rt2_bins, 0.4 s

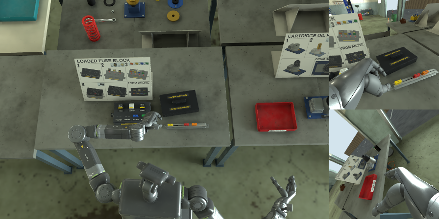R 175 -649 187, 95 20 -24, 12 -95 -30, 96, tips 15 -12 123, 21 106 124, 4 106 125, -13 107 122, -28 104 102. L 465 -14 106, 5 -52 -85, -100 -9 0, 13, tips 15 -27 125, 15 -66 126, 6 -44 72, -10 -41 65, -22 -39 59. Base. Camera -64 -101 1783, 34 4 -94, 6 -100 -2

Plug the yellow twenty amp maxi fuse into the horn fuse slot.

0 128 128 128 128 128 128 0 128 128 128 128 128 128 128 128 128 128 128 128 128 128 128 121 106 114 128 129 127 222 128 128 128 128 128 128 128 128 129 128 129 128 128 128 128 128 128 128
